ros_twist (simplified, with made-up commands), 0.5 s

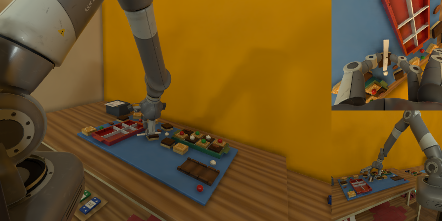R 590 -232 77, 38 11 -92, 88 27 39, 21, tips 0 -26 175, 30 120 161, 0 18 177, -30 121 160. Base. Camera -200 -232 437, 94 -10 -32, -8 -99 9

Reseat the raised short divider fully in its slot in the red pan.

twist: {linear: {x: -0.005, y: 0.004, z: -0.008}, angular: {x: 0.04, y: -0.12, z: 0.01}}
gripper: {position: 0.022}
thumb: {thumb_x: 0.000, thumb_y: 0.001, thumb_z: 0.002}
index: {index_x: 0.000, index_y: 0.006, index_z: -0.005}
middle: {middle_x: 0.000, middle_y: 0.007, middle_z: 0.003}
ring: {ring_x: 0.000, ring_y: 0.001, ring_z: -0.002}
cmd_vel: {linear: {x: 0.000, y: 0.000}, angular: {z: 0.000}}
